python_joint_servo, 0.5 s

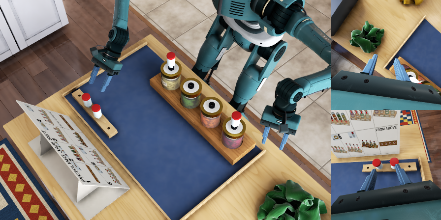R joints 102 20 -119 72 -111 39 60, 701 -106 154, 69 12 -71, 17 -99 0, 51. L joints 120 82 -101 91 -98 94 32, 445 542 267, 27 17 -95, 42 -91 -4, 46. Torso joints 369. Base. Camera 1124 849 1497, -34 -43 -84, -76 65 -2
right.servo_j([1.775, 0.356, -2.073, 1.252, -1.941, 0.684, 1.055])
right.gripper.move(0.051)
left.servo_j([2.089, 1.438, -1.769, 1.597, -1.704, 1.637, 0.551])
left.gripper.move(0.046)
torso.move(0.369)
base.move(0.000, 0.000, 0.000)

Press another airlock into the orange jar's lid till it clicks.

right.servo_j([1.639, 0.263, -2.031, 0.915, -1.796, 0.604, 0.801])
left.servo_j([2.072, 1.431, -1.765, 1.533, -1.627, 1.636, 0.437])
